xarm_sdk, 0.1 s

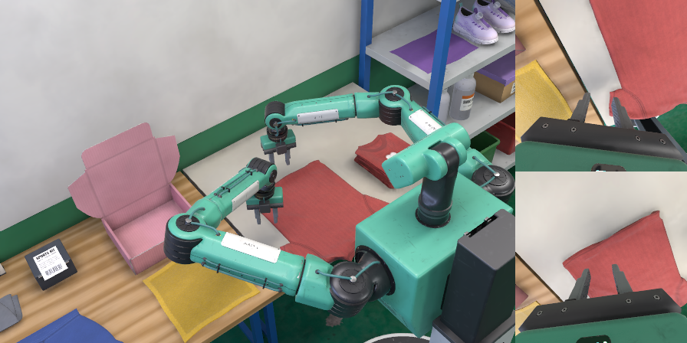R 710 -10 908, 0 0 -100, -34 -94 0, 42. L 535 172 899, 0 0 -100, -56 -83 0, 41. Base. Camera -503 780 2243, 63 -36 -69, -57 -82 -9
right.set_servo_cartesian([710.2, -10.4, 908.3, 179.9, -0.1, -20.0])
right.set_gripper_position(322)
left.set_servo_cartesian([535.0, 171.5, 898.6, -179.9, -0.2, -34.2])
left.set_gripper_position(321)
base.move(0.0, 0.0, 0.0)

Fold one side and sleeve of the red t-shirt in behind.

right.set_servo_cartesian([714.2, 30.8, 896.6, 180.2, -0.2, -13.3])
left.set_servo_cartesian([506.5, 171.8, 889.0, -180.0, -0.1, -30.2])
